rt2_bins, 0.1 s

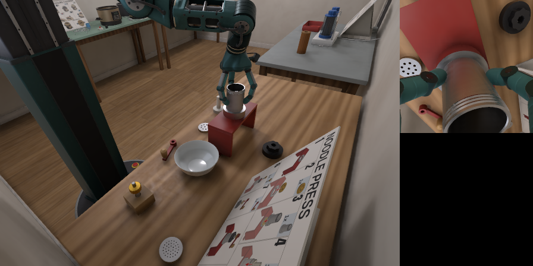R 572 178 168, 12 -21 -97, 53 -82 24, 52, tips 0 -34 152, 30 17 152, -30 17 152. Base. Camera 766 -405 526, -38 67 -64, 88 46 -5

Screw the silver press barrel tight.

0 128 128 128 128 128 84 191 128 128 128 128 128 128 128 128 128 128 128 128
